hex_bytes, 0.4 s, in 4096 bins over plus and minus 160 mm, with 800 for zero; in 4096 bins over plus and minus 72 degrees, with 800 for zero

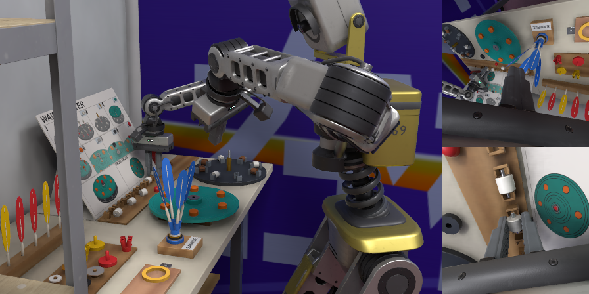R -199 553 1622, 0 100 0, -96 0 27, 18. L -8 291 1070, -12 82 56, -71 33 -63, 0. Base. Camera 582, 0 28 96, 100 -1 0

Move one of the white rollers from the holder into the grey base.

76B59868F7FF7FE753FF2800800800800800800FFF800800800
